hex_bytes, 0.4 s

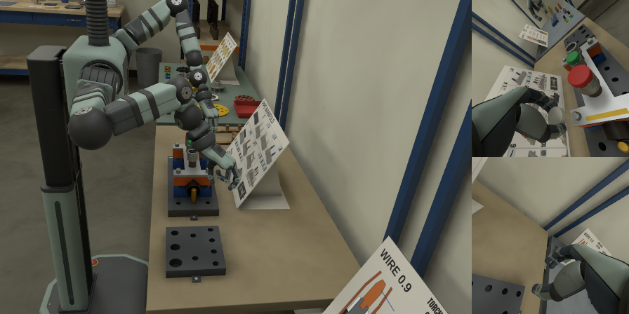R 9 558 914, 0 100 0, 96 0 -29, 40, tips 13 13 105, 20 66 106, 6 65 105, -9 34 55. L -57 626 1397, 0 100 0, -62 0 78, 28, tips 13 -19 104, 20 -59 105, 6 -60 105, -8 -36 47. Base. Camera 808, 4 46 89, 100 -8 0

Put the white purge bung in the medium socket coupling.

7FC8028028008008007FF800800800800800800800800800800800800AF44F3642800800800D6B800800800800800800800800800800800800800800800
